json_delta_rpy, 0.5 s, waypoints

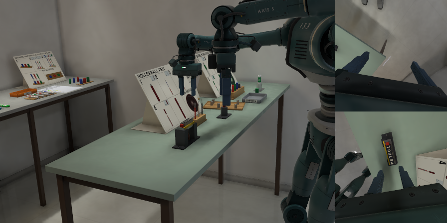R 536 -71 209, -1 1 -100, 91 -41 -1, 40. L 419 407 306, 0 0 -100, 0 100 0, 110. Base. Camera 487 1412 543, 9 -96 -27, -100 -8 -4

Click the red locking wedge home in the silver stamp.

{"right": {"position": {"x": -0.8, "y": -3.5, "z": 2.0}, "rotation": {"roll": -0.4, "pitch": -0.4, "yaw": 0.3}}, "left": {"position": {"x": 0.2, "y": 0.0, "z": 0.3}}, "base": {"forward": 0.0, "left": 0.2, "turn_left": 0.0}}
